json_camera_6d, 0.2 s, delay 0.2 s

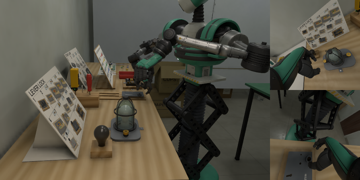R 51 2 1392, -21 91 37, 88 34 -34, 56, tips 15 11 125, 24 82 125, 6 83 126, -10 40 66, -21 39 60. L 36 -25 883, -3 95 31, 93 -8 35, 15, tips 15 -26 125, 15 -68 126, 6 -43 74, -10 -40 66, -21 -39 59. Base. Camera 488, 4 -95 -31
{"right": {"position": [0.051, 0.002, 1.392], "rotation": [0.433, -0.256, 0.864, 0.877, 0.340, -0.339], "gripper": 0.056, "thumb": [0.015, 0.011, 0.125], "index": [0.024, 0.082, 0.125], "middle": [0.006, 0.083, 0.126], "ring": [-0.010, 0.040, 0.066], "little": [-0.021, 0.039, 0.060]}, "left": {"position": [0.036, -0.025, 0.883], "rotation": [-0.358, -0.296, 0.885, 0.933, -0.080, 0.351], "gripper": 0.015, "thumb": [0.015, -0.026, 0.125], "index": [0.015, -0.068, 0.126], "middle": [0.006, -0.043, 0.074], "ring": [-0.010, -0.040, 0.066], "little": [-0.021, -0.039, 0.059]}, "base": [0.000, 0.000, 0.000]}

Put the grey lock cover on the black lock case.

{"right": {"position": [0.051, 0.006, 1.393], "rotation": [0.435, -0.257, 0.863, 0.877, 0.339, -0.341], "gripper": 0.056, "thumb": [0.015, 0.011, 0.125], "index": [0.024, 0.083, 0.125], "middle": [0.006, 0.083, 0.126], "ring": [-0.010, 0.040, 0.066], "little": [-0.021, 0.039, 0.060]}, "left": {"position": [0.036, -0.024, 0.882], "rotation": [-0.358, -0.296, 0.885, 0.933, -0.080, 0.351], "gripper": 0.015, "thumb": [0.015, -0.026, 0.125], "index": [0.015, -0.069, 0.126], "middle": [0.006, -0.044, 0.074], "ring": [-0.010, -0.041, 0.066], "little": [-0.021, -0.040, 0.059]}, "base": [0.000, 0.000, 0.001]}
